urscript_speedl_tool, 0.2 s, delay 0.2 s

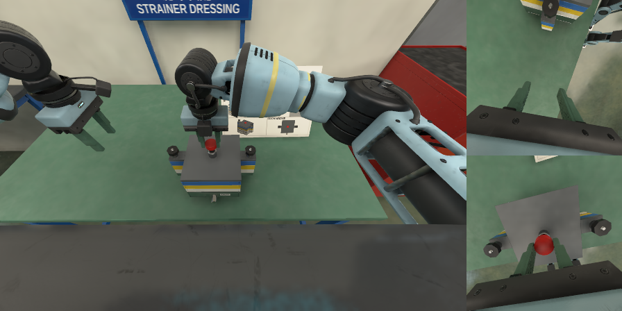R -68 362 305, 0 100 0, 100 0 1, 35. L -350 314 283, 0 100 1, -1 1 -100, 54. Base. Head 0 54. Camera 569, 0 81 58, 100 0 0

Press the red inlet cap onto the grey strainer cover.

speedl(in_tool([0.000, 0.000, 0.016, 0.00, 0.00, 0.00]), a=5) # right
rq_move(197) # right
speedl(in_tool([0.000, 0.000, 0.000, 0.00, 0.00, 0.00]), a=5) # left
rq_move(130) # left
set_base([0.000, 0.000, 0.00])
set_head([0.00, 0.00])
